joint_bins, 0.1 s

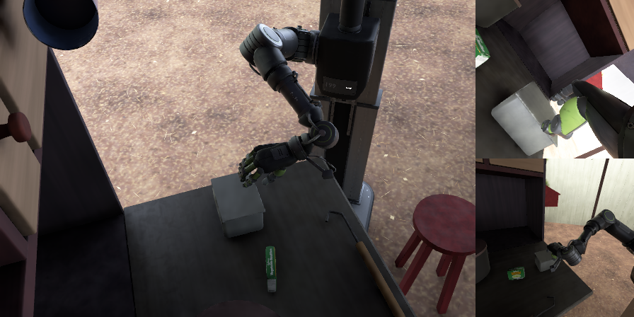R joints 123 15 51 90 -110 -101 110, 562 -131 1016, 10 -47 -87, 60 -67 43, 47, tips 17 20 113, 25 81 114, 6 84 114, -11 86 111, -28 84 97. Torso joints 751. Camera 1245 135 1877, -63 -29 -72, -35 94 -7

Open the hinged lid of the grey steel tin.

127 127 128 127 128 129 128 166 128 128 128 128 128 128 128 127 128 128 128 128 128 128 128 128
